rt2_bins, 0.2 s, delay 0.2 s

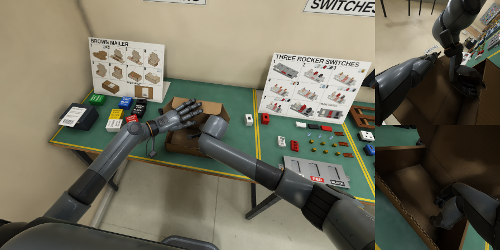R 553 12 843, -14 -6 -99, 96 25 -15, 33, tips 17 22 124, 26 71 125, 6 71 125, -15 72 121. L 562 98 951, 56 -47 -68, -35 61 -71, 29, tips 58 -103 74, 33 -144 95, 6 -153 101, -22 -143 98. Base. Head 10 52. Camera 119 13 1514, 61 11 -79, 17 -98 0

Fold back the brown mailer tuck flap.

0 128 128 128 128 128 128 160 128 128 128 128 128 128 128 128 128 128 128 128 132 128 131 128 127 128 182 128 128 128 128 128 128 128 128 128 128 128 128 128 128 128 128 128
